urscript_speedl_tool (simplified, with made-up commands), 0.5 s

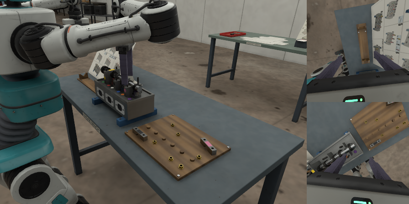R -100 302 864, 1 100 1, -9 1 -100, 91. L -410 289 1278, 0 100 0, 80 0 59, 128. Base. Camera 504, 0 43 90, 100 -1 0

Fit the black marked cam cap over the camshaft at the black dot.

right: speedl(in_tool([0.091, 0.166, 0.125, 0.00, 0.00, -0.95]), a=5)
right: rq_move(74)
left: speedl(in_tool([0.000, 0.000, 0.000, 0.00, 0.00, 0.00]), a=5)
left: rq_move(0)
set_base([0.000, 0.000, 0.000])
